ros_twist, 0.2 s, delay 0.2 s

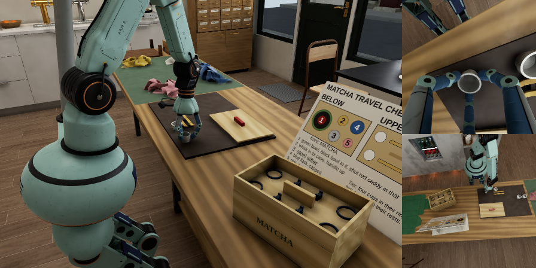R 280 88 38, -12 -10 -99, 80 58 -16, 37, tips 0 -26 145, 24 14 146, -23 14 146. Base. Camera -55 -878 583, 34 82 -47, 92 -39 -2

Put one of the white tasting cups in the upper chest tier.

twist: {linear: {x: 0.000, y: 0.000, z: 0.107}, angular: {x: 0.00, y: 0.00, z: 0.00}}
gripper: {position: 0.023}
thumb: {thumb_x: 0.000, thumb_y: 0.000, thumb_z: 0.000}
index: {index_x: 0.000, index_y: 0.000, index_z: 0.000}
middle: {middle_x: 0.000, middle_y: 0.000, middle_z: 0.000}
cmd_vel: {linear: {x: 0.000, y: 0.000}, angular: {z: 0.00}}
